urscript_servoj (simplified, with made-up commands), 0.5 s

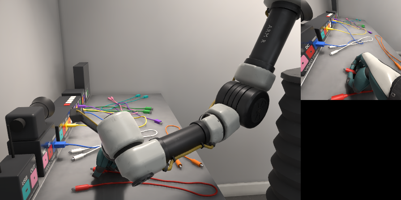R joints 18 7 66 -37 -97 148, 423 -431 782, 29 -37 -88, -78 -62 0, 0, tips 18 35 106, 19 56 108, 7 44 67, -9 40 59, -21 40 54. Torso joints 384. Base. Camera 652 95 1132, -58 -77 -26, -80 60 0
servoj([0.3153, 0.1173, 1.1592, -0.6394, -1.7007, 2.5843])
rq_move(255)
set_thumb([0.018, 0.035, 0.106])
set_index([0.019, 0.056, 0.108])
set_middle([0.007, 0.044, 0.067])
set_ring([-0.009, 0.040, 0.059])
set_little([-0.021, 0.040, 0.054])
set_torso([0.384])
set_base([0.000, 0.000, 0.0000])

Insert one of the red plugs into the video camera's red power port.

servoj([0.3124, 0.1267, 1.2777, -0.6439, -1.7910, 2.5112])
set_thumb([0.020, 0.052, 0.096])
set_index([0.022, 0.040, 0.097])
set_middle([0.007, 0.044, 0.063])
set_ring([-0.010, 0.042, 0.056])
set_little([-0.021, 0.041, 0.052])
set_base([0.000, 0.000, 0.0001])
